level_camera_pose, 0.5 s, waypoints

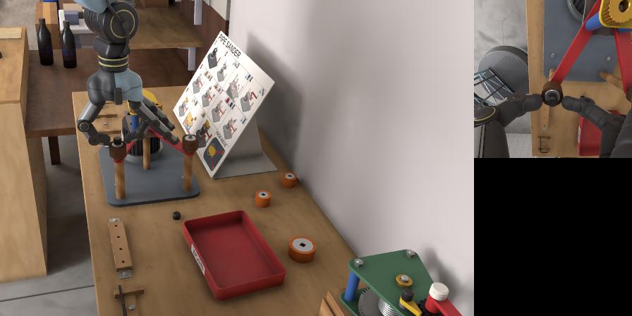R -225 567 1001, 0 100 0, 95 0 31, 29, tips 0 -28 158, 30 124 157, 0 24 160, -30 122 160. Camera 1572, 4 51 86, 100 -7 0
R444642500500600500595500531029t500500500i500500500m500500500r500500500

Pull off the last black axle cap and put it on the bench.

R444643500500600500595500531014t500506499i500499501m500491500r500503498
